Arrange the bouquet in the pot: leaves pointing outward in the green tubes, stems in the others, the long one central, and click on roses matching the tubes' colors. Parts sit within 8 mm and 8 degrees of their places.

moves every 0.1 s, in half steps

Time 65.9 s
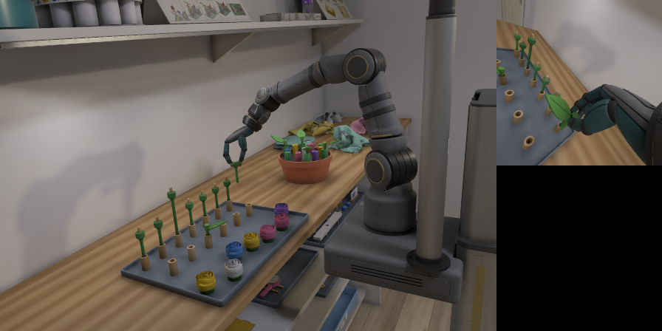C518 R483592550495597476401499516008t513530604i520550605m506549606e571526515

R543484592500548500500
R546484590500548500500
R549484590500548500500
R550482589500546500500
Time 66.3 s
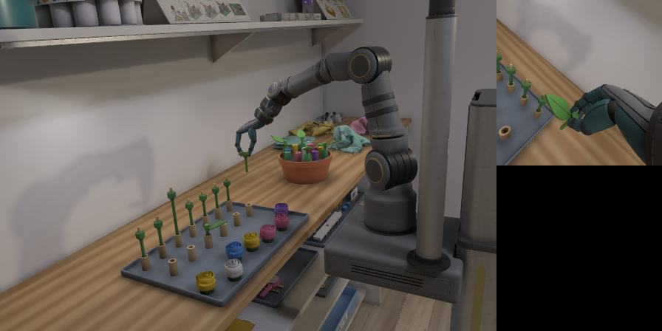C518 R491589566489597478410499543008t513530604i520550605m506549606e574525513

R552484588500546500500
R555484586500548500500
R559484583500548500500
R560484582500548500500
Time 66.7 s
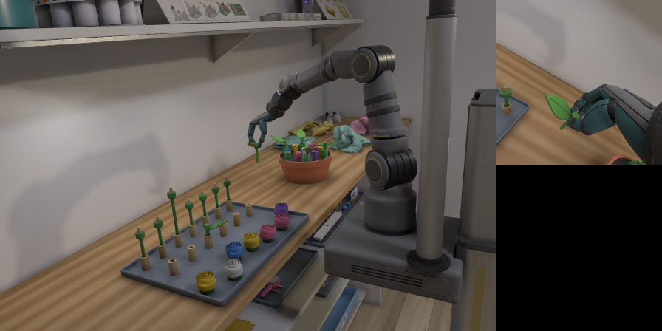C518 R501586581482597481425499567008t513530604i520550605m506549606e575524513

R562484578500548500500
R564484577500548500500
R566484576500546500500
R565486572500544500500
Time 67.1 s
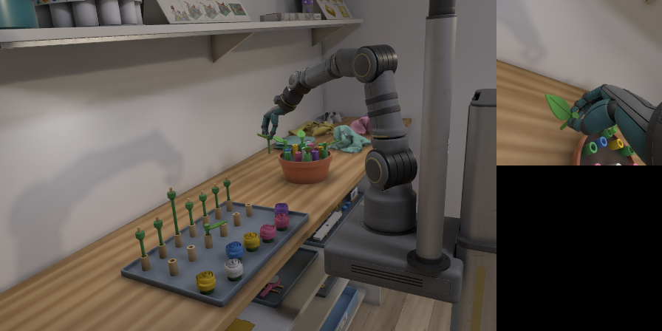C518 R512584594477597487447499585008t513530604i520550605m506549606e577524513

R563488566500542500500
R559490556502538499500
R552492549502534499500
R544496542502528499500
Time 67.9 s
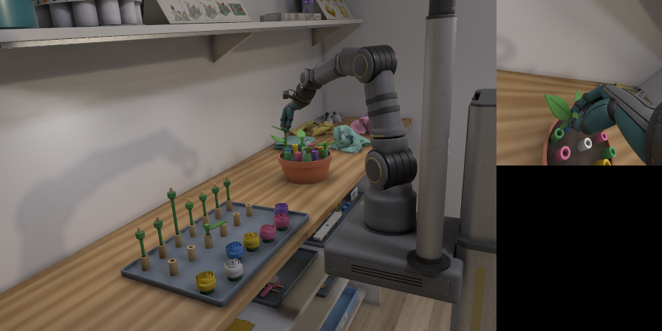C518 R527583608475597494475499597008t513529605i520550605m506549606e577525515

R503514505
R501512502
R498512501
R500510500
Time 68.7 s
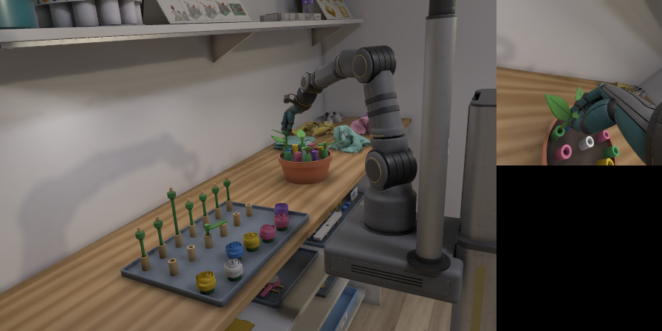C518 R527586608475597494475499597008t513529605i520550605m506549606e577525516

R500500500
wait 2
R499502498501502494500
R498506497501502492500
R496510498501502492500
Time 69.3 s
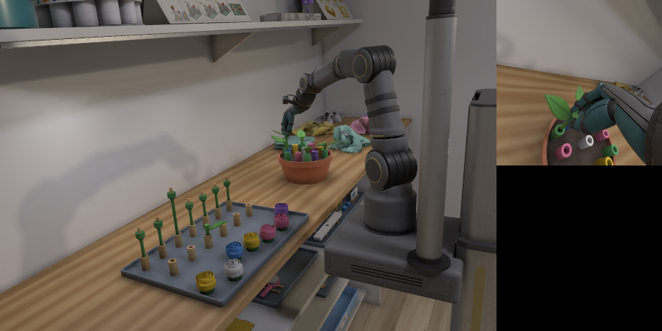C518 R527587608478597495476499597008t513529605i520550605m506549606e577525515

R497514500
R498516501
R500516500
R500514500
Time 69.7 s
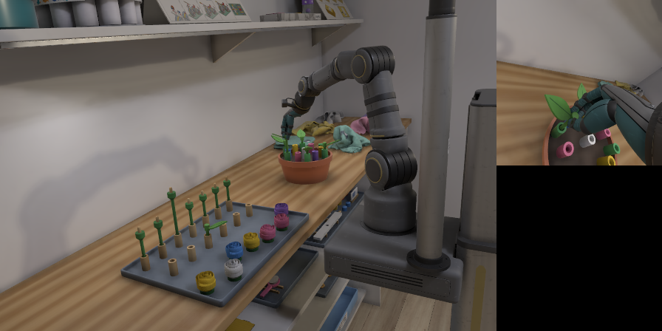C518 R527589608479598495476499597008t513529605i520550605m506549606e576525516

R500512500
hold
hold
hold
R498508501500502500500
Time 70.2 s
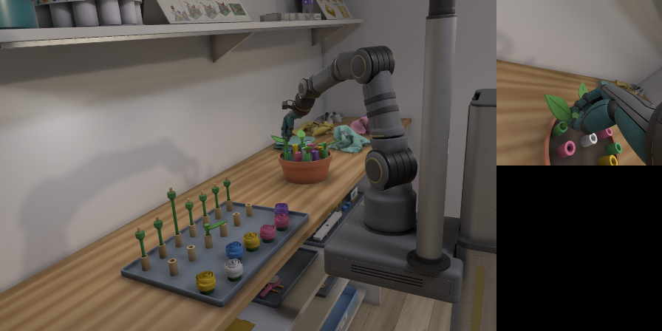C518 R527591608479598495476499597008t513529605i520550605m506549606e576525516

R498518501
R498528501500504500500
R501532502
R501532502
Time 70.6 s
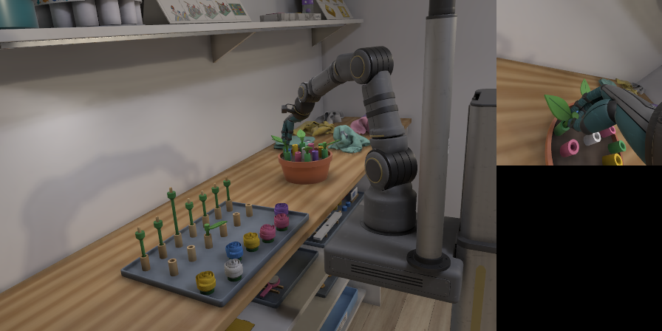C518 R527594608479598496478499598008t513529605i520550605m506549606e576525517

R500528500t500504499
R500520500t500501500i500499500m500499500
R498510501t500499500i500501500m500501500
Rt500499500i500502500m500502500
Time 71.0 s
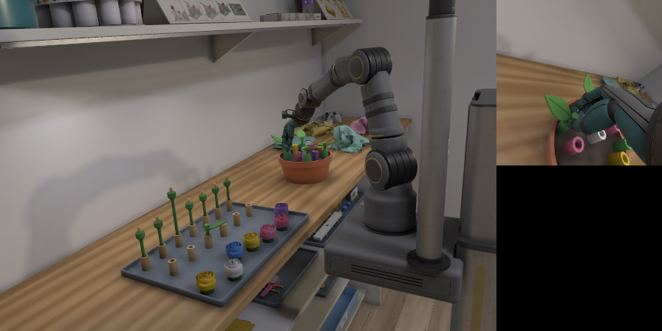C518 R527598608479598496478499598009t513528605i521551605m506550606e575526518

R498498501t500498500i500502500m500502500
R500482500t500498500i500503500m500503500
R499464498t500494500i500506500m500506500
R494444495i500504500
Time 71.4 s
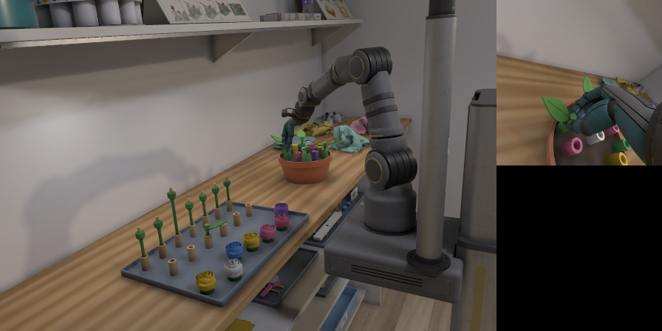C518 R527596608479598496478499598016t512525605i521554605m506554606e575526517

R484436487502500499500
R460442467500502497500
R438454446502506496500
R418474425501508494500
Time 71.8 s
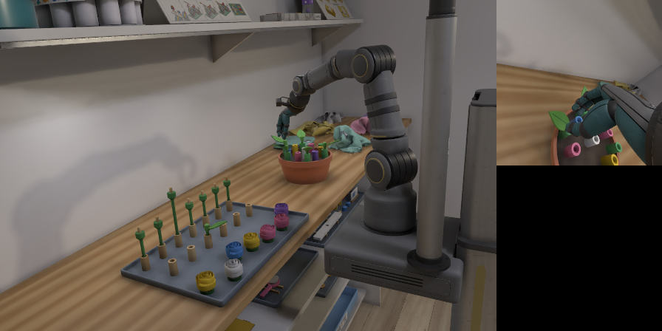C518 R522586603480598497479499598022t512522605i521557605m506557606e576524513

R410490414501508494500
R407504406501508494500
R409512402501508494500
R413516400501510494500
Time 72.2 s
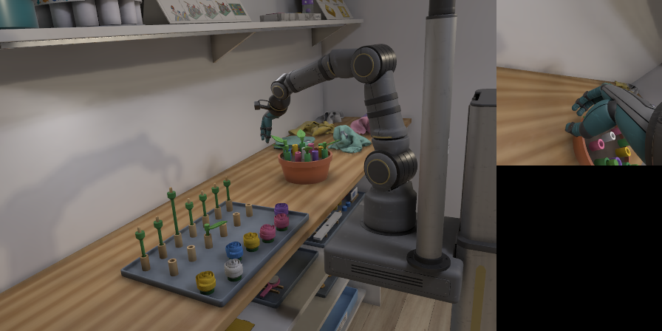C518 R506586588483599499484499599022t512522605i521557605m506557606e574524508

R418518397499510496500
R421518394499510496500
R424520392499508496500
R426520391501508494500
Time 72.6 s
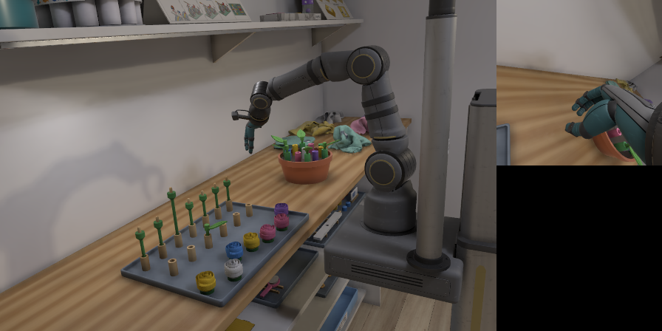C518 R492589570486599500489499599022t512522605i521557605m506557606e571524507

R432520389501508494500
R435518387501510494500
R440518383499510496500
R443518381499508496500
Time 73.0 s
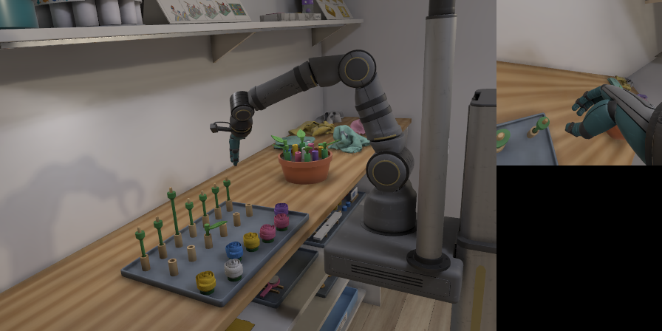C518 R480592550490599501495498600022t512522605i521557605m506557606e563526507

R448520380499508496500e446520499
R451520378501508494500
R455520377499508496500
R460520377499508496500
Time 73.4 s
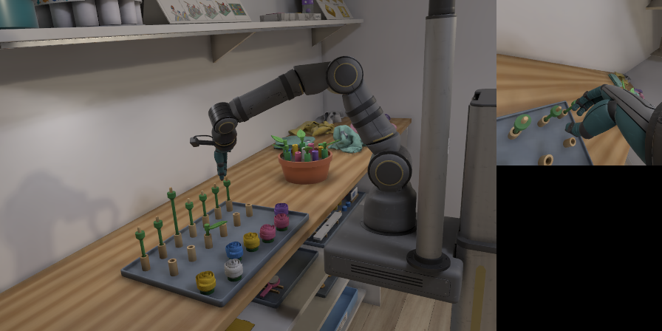C518 R471596529493600502500498600022t512522605i521557605m506557606e554530506

R464518376498508494500
R469518380498508494500
R475516388499508496500
R481516401499506496500
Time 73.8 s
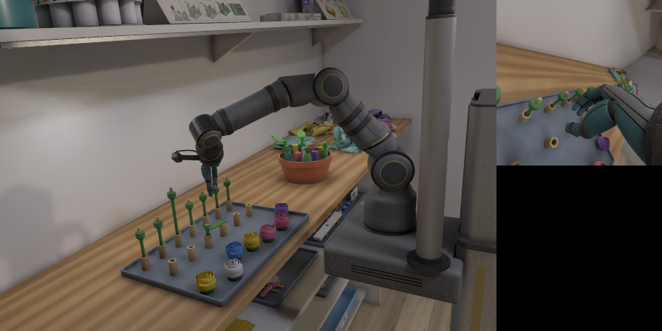C518 R466599508496600502505499600022t512522605i521557605m506557606e543536501

R486516414499506496500
R489516429
R493516444
R495516462500502500500
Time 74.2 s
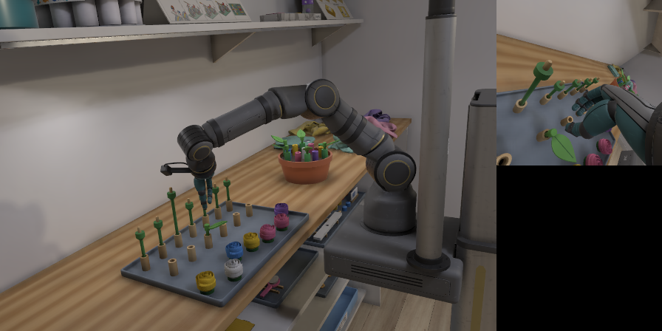C518 R463602494498600502508498600022t512522605i521557605m506557606e537542495

R498514477
R499514491
R500512497
R501512502
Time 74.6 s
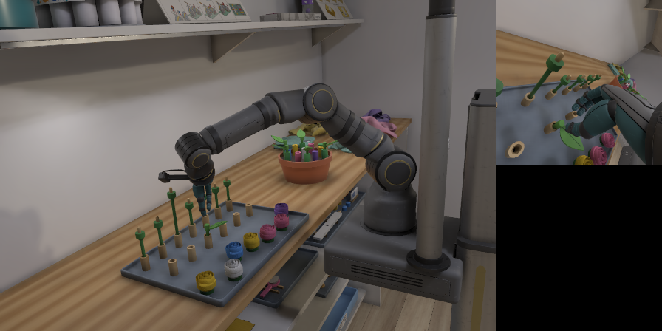C518 R463604491498600502508498600022t512522605i521557605m506557606e535543494

R501512502
R500510503
R500506503
R500504503
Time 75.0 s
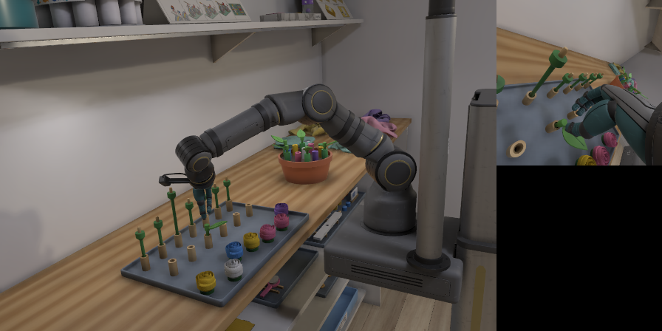C518 R463606491498600502508498600022t512522605i521557605m506557606e535544494

R501502502
hold
hold
hold
R502512503
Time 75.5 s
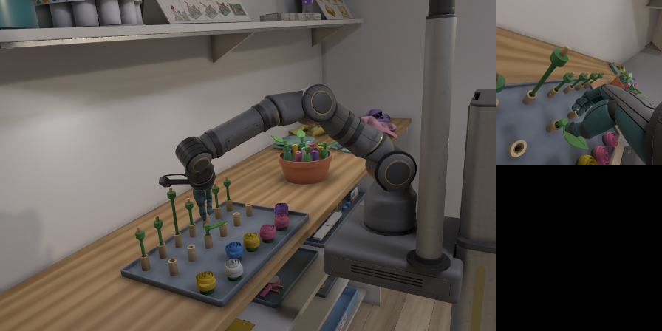C518 R463607491498600502508498600022t512522605i521557605m506557606e535544494

R502524503499500498500
R502534503
R500536503
R500532503
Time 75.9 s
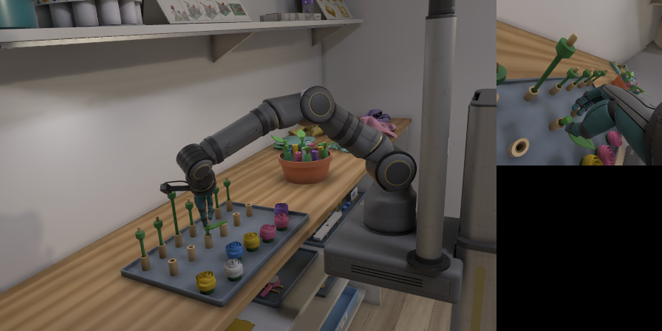C518 R463612491499600502508499600022t512522605i521557605m506557606e534545494

R501526502t500505499i499497500m500496499
R501516502t500507499i499495500m500494499e496504508
R501508502t500506500m500494500e497502507
Rt500504500i500495500m500495500e499502506
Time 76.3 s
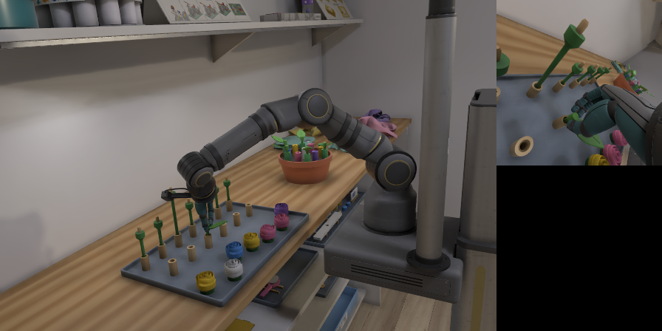C518 R463615491499600502508499600012t512527604i520553605m506552605e533546495

Rt500503500i500495500m500495500
Ri500495500m500495500
Ri500499499m500499499
R501500502t501507498i499498499m499498498
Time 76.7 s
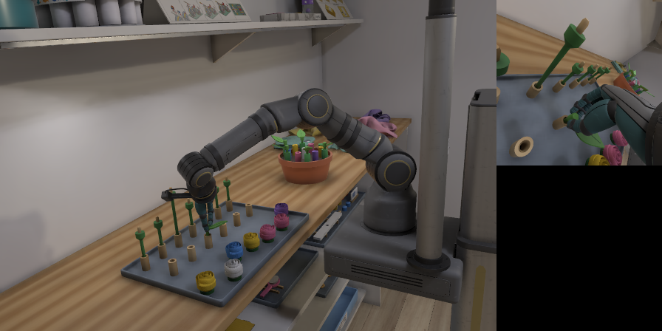C518 R463616491499600502508499600009t512528605i520549606m506549606e533546495

Rt501508498
Ri499497499m499496499
R501496502i500496499m500496499
R501480502
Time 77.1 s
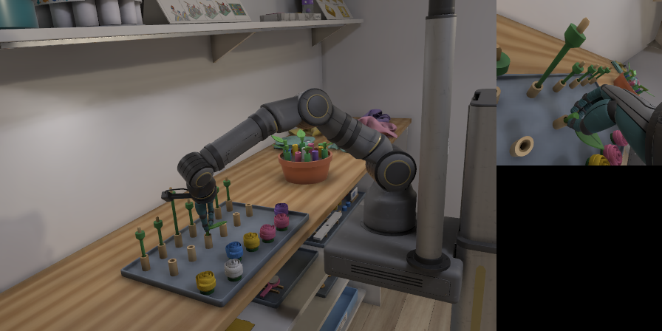C518 R463616491499600502508499600008t513529604i520550605m505549605e533546495

R501458502
R501430504
R502414510500498500500
R506410530500494500500
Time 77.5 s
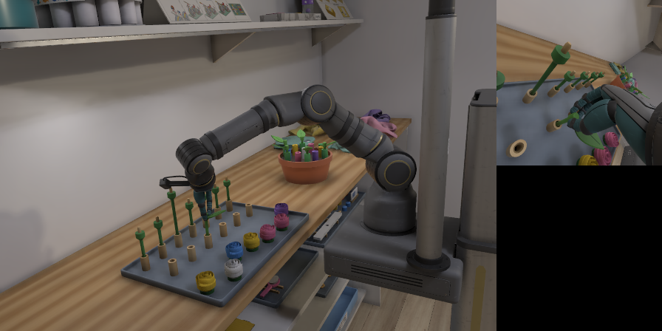C518 R463606491499600501508499600007t513529605i520549605m505549605e535544495

R515418556500490500500
R525432588500486500500
R533446609500484500500
R539460624500482500500
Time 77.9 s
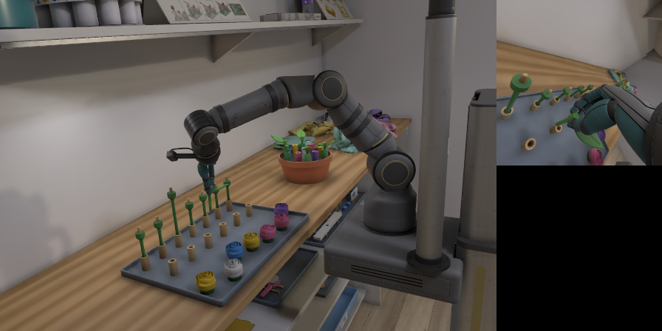C518 R466594503498600501500499600007t513529605i520549605m505549605e544535500

R543470631500482500500
R546478631499480498500
R550482631499480498500
R555484630500480500500
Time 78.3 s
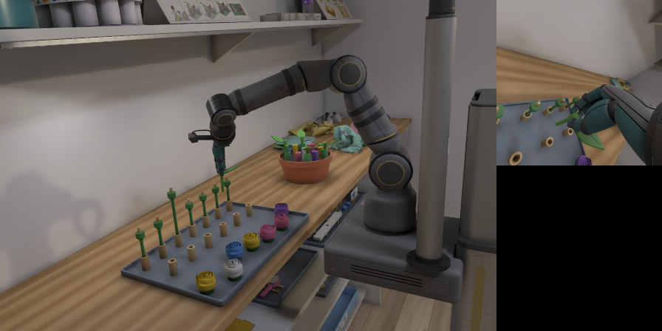C518 R474589526499600500489499599007t513529605i520549605m505549605e558528504

R558484628500482500500
R561484626500482500500
R563484624500480500500
R566484622502480499500
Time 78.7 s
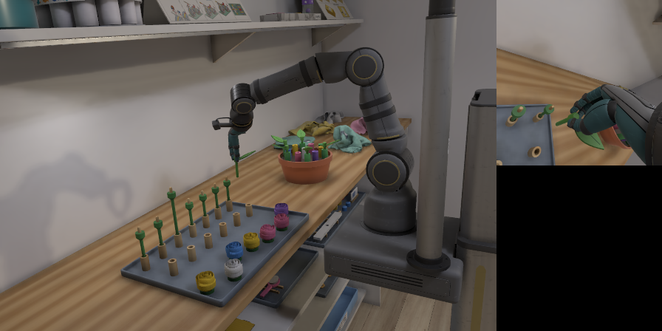C518 R485587547499600500477500597007t513529605i520549605m505549605e569524504

R571484621502480499500
R574484619502480499500
R577484617500480500500
R580484615500480500500t499507498
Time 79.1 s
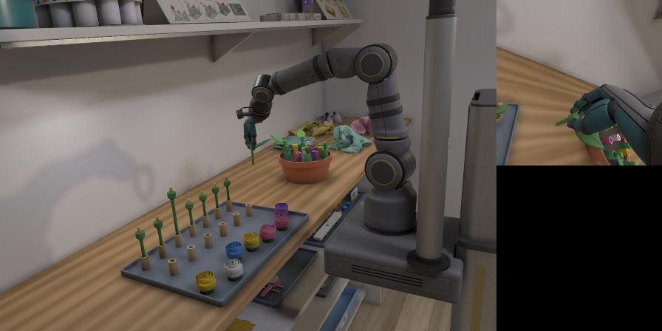C518 R497584568499600500466499594007t513529605i520549605m505549605e575523504

R583484611500480500500
R586484608502480499500
R589484606502480499500
R592484604502480499500
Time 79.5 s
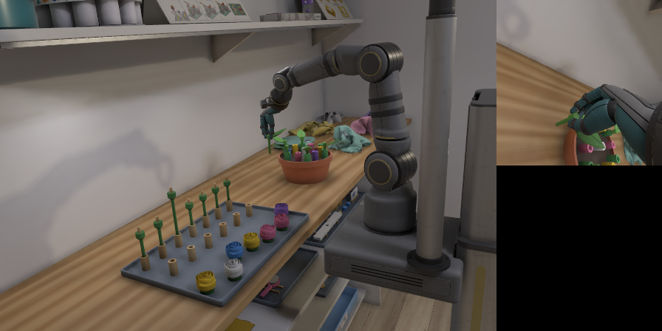C518 R512581586499600500455499589007t512529604i520549605m505549605e578523505

R594486603502480499500
R597484600502480499500
R599486596502480499500
R603486594502480499500
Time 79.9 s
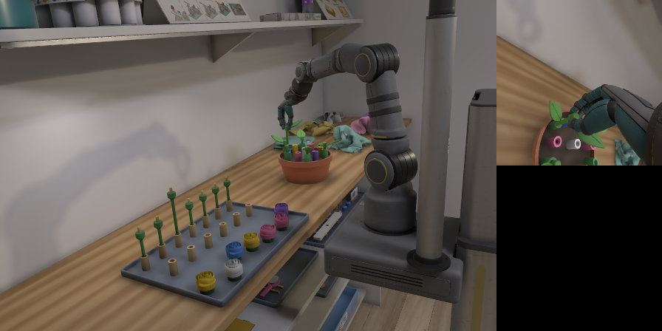C518 R529579603499600500445499584007t512529604i520549605m505549605e577524511

R605488590500480500500
R603490584500480500500
R598494577500482500500e512524570
R589504567502484499500e519524565
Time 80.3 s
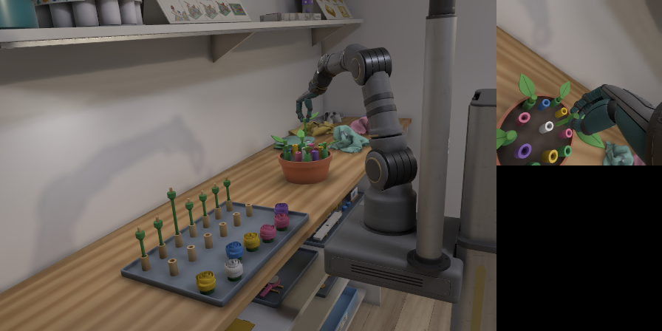C518 R547577618499600500436499577007t512529604i520549605m505549605e577527522

R576512556502486499500
R560522543502490499500
R543528531500492500500
R527530518
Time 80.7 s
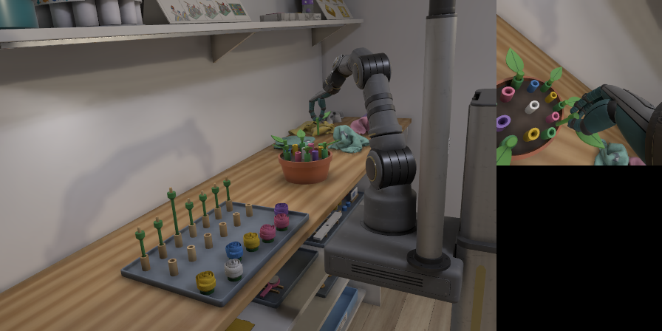C518 R559580626500600501431499572007t512529604i520549605m505549605e580531531

R514526510
R505520504
R501516502
R498514501
